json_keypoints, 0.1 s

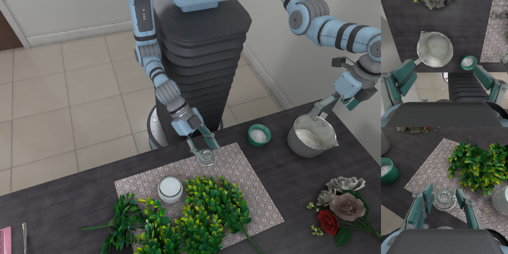R 484 -133 822, 67 35 -66, 47 -88 0, 52. L 552 212 984, 0 0 -100, 0 -100 0, 120. Camera 777 -351 1511, -48 24 -84, 36 93 6
{"right": {"points": [403.8, -175.8, 901.1, 467.0, -101.5, 822.5, 500.7, -165.1, 822.4]}, "left": {"points": [551.9, 212.2, 1104.2, 552.0, 142.2, 984.2, 551.9, 282.2, 984.2]}}

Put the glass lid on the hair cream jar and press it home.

{"right": {"points": [404.0, -175.8, 897.0, 467.1, -101.4, 818.3, 500.9, -165.2, 818.2]}, "left": {"points": [551.9, 211.9, 1104.3, 551.9, 141.9, 984.3, 551.8, 281.9, 984.3]}}
